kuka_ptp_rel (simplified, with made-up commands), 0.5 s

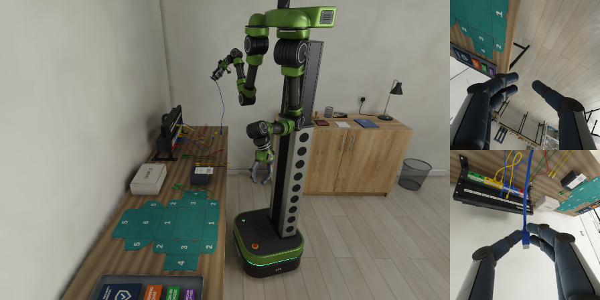R joints 85 11 137 43 -103 -147, 278 -557 1326, 67 25 -70, -31 95 4, 6, tips 0 -12 145, 12 10 146, -12 13 147. L joints 33 -23 128 -28 -111 -35, 281 427 1051, 33 34 -88, -94 6 -33, 22, tips 0 20 146, 12 -19 147, -12 -19 147. Torso joints 835. Base. Camera 660 1305 1706, -21 -86 -46, -97 24 -1

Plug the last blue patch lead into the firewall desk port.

R: PTP_REL {A1 -14.22, A2 -8.21, A3 -6.18, A4 -16.63, A5 12.36, A6 0.75}
R: GRIP(0.0)
L: GRIP(21.8)
